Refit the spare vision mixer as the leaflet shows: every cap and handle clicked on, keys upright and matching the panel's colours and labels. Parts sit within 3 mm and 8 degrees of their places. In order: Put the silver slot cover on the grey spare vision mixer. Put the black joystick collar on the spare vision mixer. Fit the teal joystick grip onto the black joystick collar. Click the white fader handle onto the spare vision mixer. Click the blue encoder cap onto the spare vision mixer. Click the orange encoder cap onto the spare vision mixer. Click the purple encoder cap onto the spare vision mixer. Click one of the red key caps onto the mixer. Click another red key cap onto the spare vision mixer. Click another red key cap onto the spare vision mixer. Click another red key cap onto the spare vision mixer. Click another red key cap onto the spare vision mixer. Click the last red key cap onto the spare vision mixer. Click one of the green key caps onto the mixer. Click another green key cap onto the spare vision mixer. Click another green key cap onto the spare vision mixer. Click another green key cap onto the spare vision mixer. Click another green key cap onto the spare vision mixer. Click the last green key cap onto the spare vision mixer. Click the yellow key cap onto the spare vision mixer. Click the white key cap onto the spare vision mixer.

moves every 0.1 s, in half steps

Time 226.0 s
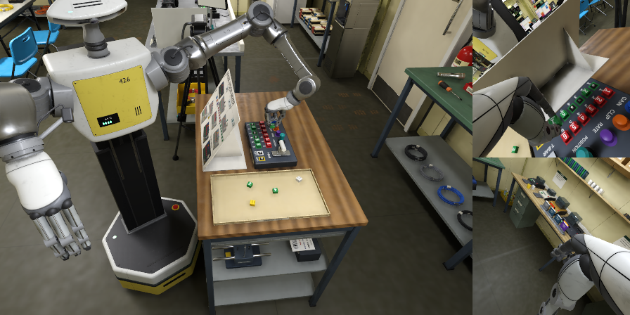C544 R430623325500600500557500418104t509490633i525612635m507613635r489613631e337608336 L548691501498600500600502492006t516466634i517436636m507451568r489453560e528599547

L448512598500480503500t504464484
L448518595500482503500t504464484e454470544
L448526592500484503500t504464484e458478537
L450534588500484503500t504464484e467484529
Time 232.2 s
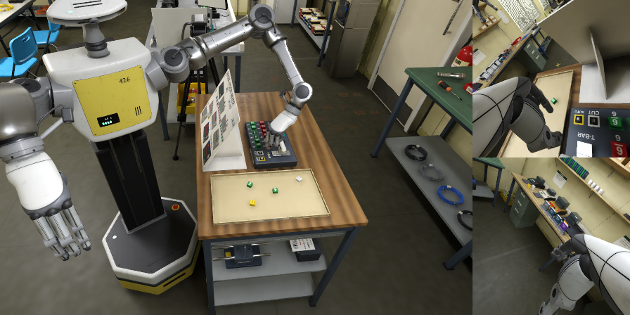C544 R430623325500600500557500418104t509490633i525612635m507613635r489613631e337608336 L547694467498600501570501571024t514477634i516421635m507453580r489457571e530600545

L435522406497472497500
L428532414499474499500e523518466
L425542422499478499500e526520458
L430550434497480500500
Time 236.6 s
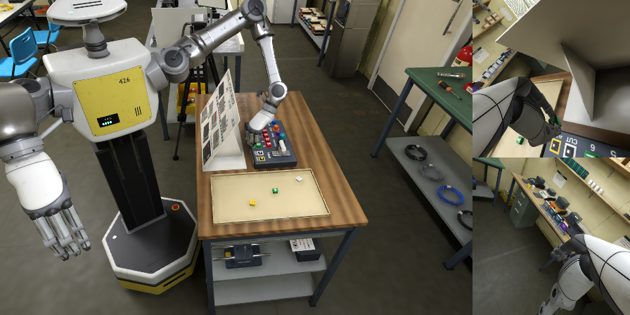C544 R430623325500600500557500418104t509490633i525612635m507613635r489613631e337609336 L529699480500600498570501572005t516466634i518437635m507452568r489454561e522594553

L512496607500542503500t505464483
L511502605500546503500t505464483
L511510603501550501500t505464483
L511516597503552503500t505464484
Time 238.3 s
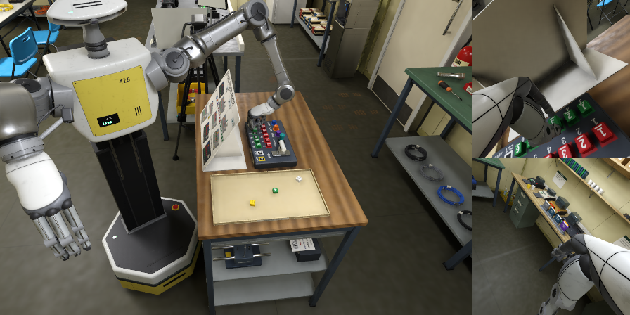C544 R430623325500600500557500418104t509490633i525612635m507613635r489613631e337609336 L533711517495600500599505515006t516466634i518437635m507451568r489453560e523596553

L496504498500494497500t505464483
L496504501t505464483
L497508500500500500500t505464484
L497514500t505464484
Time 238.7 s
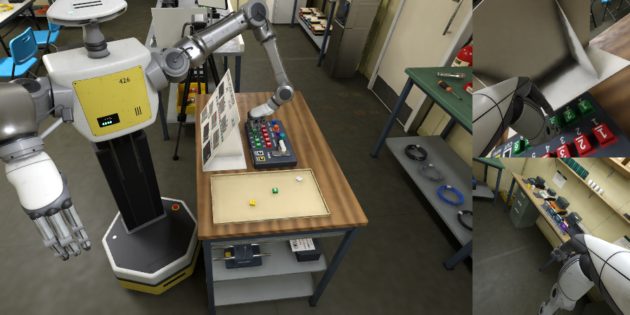C544 R430623325500600500557500418104t509490633i525612635m507613635r489613631e337609336 L533713517496600500598504517006t516466634i518437635m507451568r489453560e523596553

L497516500t505464484
L497514500t506464484
L497512500t506464484
Lt504464483
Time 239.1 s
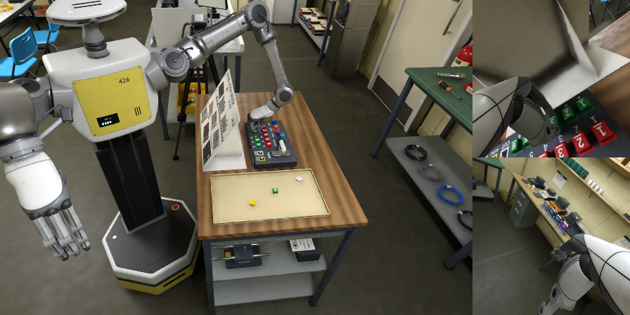C544 R430623325500600500557500418104t509490633i525612635m507613635r489613631e337609336 L533714517497600500598503517006t516466634i518437635m507451568r489453560e524597552

L499506501t504464483
L499500501t504464483
L497494500t504464484
L496490501t504464484
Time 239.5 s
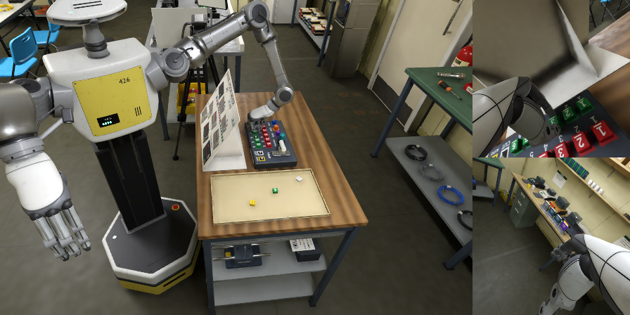C544 R430623325500600500557500418104t509490633i525612635m507613635r489613631e337609336 L533714517496600500598504517006t516466634i518437635m507451568r489453560e524597552

L496492501t504464484
L497496500t505464484
Lt505464484
Lt505464484
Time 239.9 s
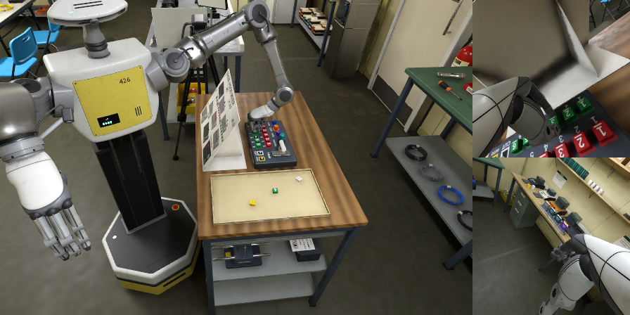C544 R430623325500600500557500418104t509490633i525612635m507613635r489613631e337609336 L533714517496600500598504517006t516466634i518437635m507451568r489453560e524597552

Lt505464484
Lt505464484
Lt503472489i505528487
L496498501t501490498i501510497
Lt500501500i500499500
hold
Li500499500
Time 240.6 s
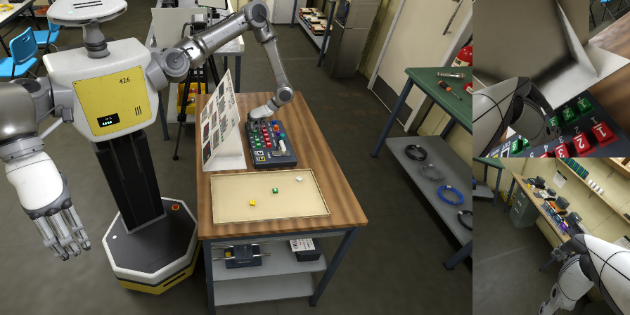C544 R430623325500600500557500418104t509490633i525612635m507613635r489613631e337609336 L533714517496600500598504517009t515469634i517435636m507451568r489453560e524597552

L497496500t500500499
L497494500t500502500i500498500
L497488500t499505500i499492500m500501503r500502503
L499482501t499508500i500489499m500502505r500503507
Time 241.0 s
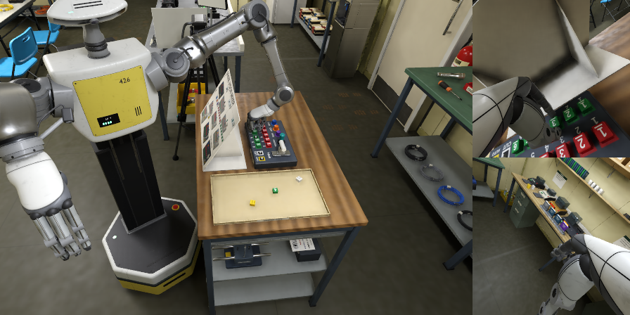C544 R430623325500600500557500418104t509490633i525612635m507613635r489613631e337609336 L533713517496600500598504517013t515471634i517432636m507452569r489453561e523597552

L497478500t499507500i499489500m500501508r500503507
L499476496500502500500m500500505r500501506
L502468482500512500500m500500506r500500504
L506460465500520500500m500500504r500500503
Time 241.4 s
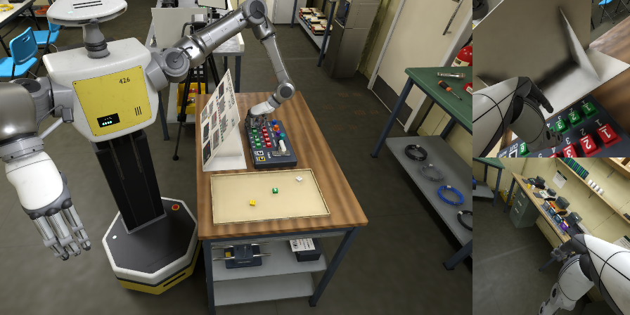C544 R430623325500600500557500418104t509490633i525612635m507613635r489613631e337609336 L533708515496600499599504513024t514477634i516421636m507453576r489456569e522595553

L509458441500532500500m500500504
L511462423500544500500r500500501
L515470412501552499500
L517478405501554499500e555538432
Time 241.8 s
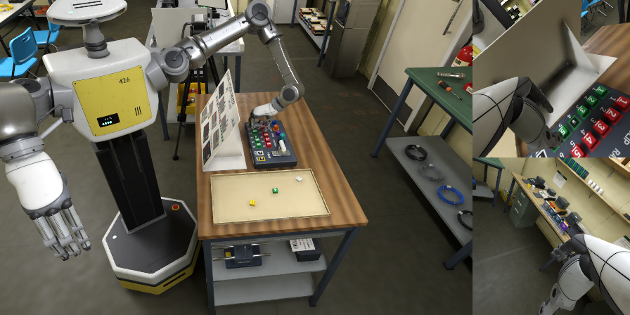C544 R430623325500600500557500418104t509490633i525612635m507613635r489613631e337609336 L536700500497600501599503484025t514478634i516421636m507453580r489456571e528599548

L517484405499552499500
L517488405499554499500
L515496406501554499500
L514498404500554497500
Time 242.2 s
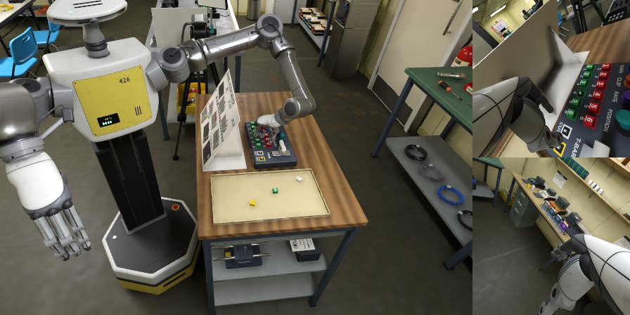C544 R430623325500600500557500418104t509490633i525612635m507613635r489613631e337608336 L541698480498600501584503446025t514478634i516421636m507453580r489456571e539606530

L514504404499554499500
L515508406499554499500
L515512406499554499500
L514518407499552499500e515524388
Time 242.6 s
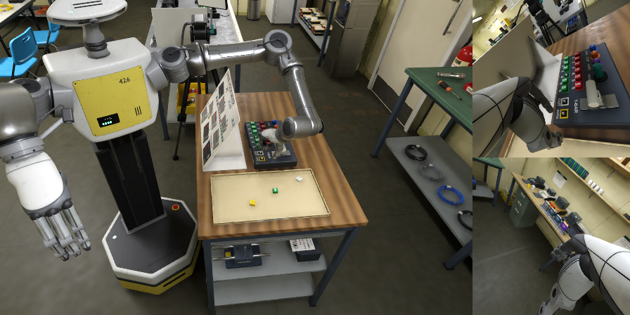C544 R430623325500600500557500418104t509490633i525612635m507613635r489613631e337608336 L545700459498600501557502418025t514478634i516421636m507453580r489456571e545613509

L515526409500552497500e509528390
L515534412499552496500e502530391
L511544423497546497500
L509548435497536497500
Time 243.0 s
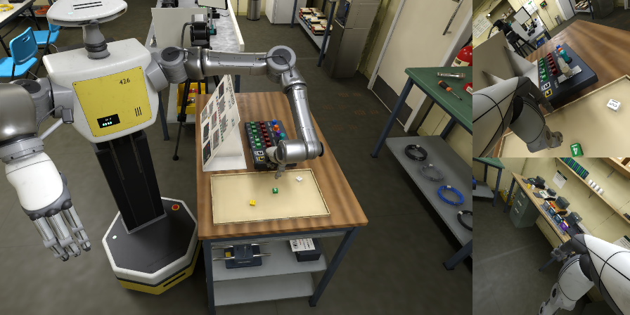C544 R430623325500600500557500418104t509490633i525612635m507613635r489613631e337609336 L549707441499600501524501403025t514478634i516421636m507453580r489456571e546619488

L507548456499526499500
L503546476499516499500
L500536492497508500500
L500522500
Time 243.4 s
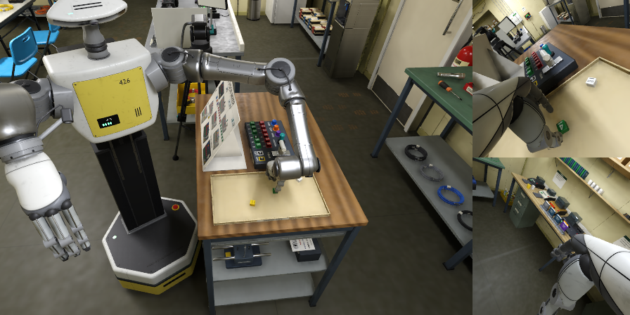C544 R430623325500600500557500418104t509490633i525612635m507613635r489613631e337609336 L551716434500600501510501401025t514478634i516421636m507453580r489456571e545625479

L497510503
L497502503
hold
hold
L500506500t500497500i500504500
